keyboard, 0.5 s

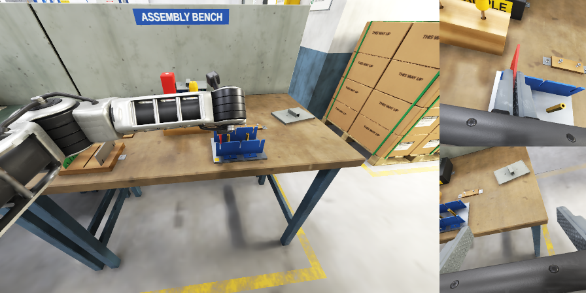R 414 75 230, -10 54 83, 99 0 12, 110. L -3 250 441, -9 59 80, 99 0 11, 3. Base. Camera 369, 0 63 78, 100 0 0

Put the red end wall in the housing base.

L> f40 w1 x3
